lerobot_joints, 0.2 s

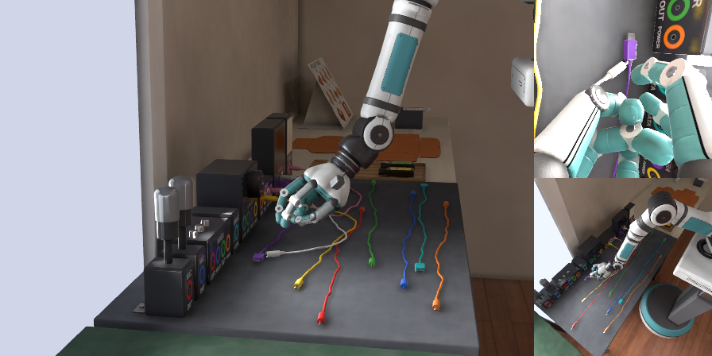R joints -35 61 100 11 -25 67, 620 371 62, 61 33 -72, 65 -73 21, 21, tips 0 12 126, 25 -8 147, 15 21 147, 14 -10 105, 22 8 82. Torso joints 813. Base. Camera 360 1984 519, 19 -96 -21, -98 -19 0
{"j1.pos": -35.2, "j2.pos": 61.4, "j3.pos": 99.6, "j4.pos": 11.1, "j5.pos": -25.1, "j6.pos": 67.2, "grip.pos": 13, "thumb_x.pos": 0.0, "thumb_y.pos": 12.5, "thumb_z.pos": 126.1, "index_x.pos": 25.4, "index_y.pos": -8.2, "index_z.pos": 146.7, "middle_x.pos": 15.0, "middle_y.pos": 21.3, "middle_z.pos": 146.5, "ring_x.pos": 14.3, "ring_y.pos": -9.7, "ring_z.pos": 105.4, "little_x.pos": 21.9, "little_y.pos": 8.4, "little_z.pos": 81.9, "t1.pos": 812.7, "forward.pos": 0.0, "left.pos": 0.0, "turn_left.pos": 0.0}

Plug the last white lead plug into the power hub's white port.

{"j1.pos": -35.0, "j2.pos": 64.5, "j3.pos": 96.5, "j4.pos": 10.7, "j5.pos": -26.2, "j6.pos": 67.4, "grip.pos": 22, "thumb_x.pos": 0.0, "thumb_y.pos": 27.5, "thumb_z.pos": 102.1, "index_x.pos": 25.4, "index_y.pos": -8.1, "index_z.pos": 146.7, "middle_x.pos": 15.1, "middle_y.pos": 21.1, "middle_z.pos": 145.8, "ring_x.pos": 12.7, "ring_y.pos": -17.0, "ring_z.pos": 93.8, "little_x.pos": 19.4, "little_y.pos": 5.8, "little_z.pos": 93.1, "t1.pos": 812.7, "forward.pos": 0.0, "left.pos": 0.0, "turn_left.pos": 0.0}
